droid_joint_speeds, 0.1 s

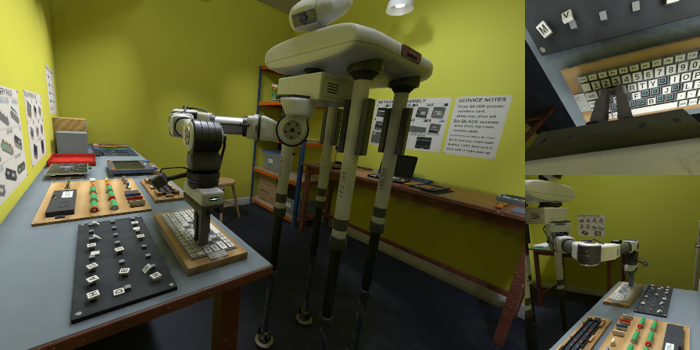R joints 42 89 -94 125 -93 87 -97, 608 136 28, 0 0 -100, 0 -100 0, 14. Torso joints 603. Base. Camera 802 602 284, -59 -78 -21, -81 59 8

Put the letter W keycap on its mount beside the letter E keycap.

[0.00, 0.00, 0.00, 0.00, 0.00, 0.00, 0.00, 0.79, 0.000, 0.000, 0.000, 0.00]
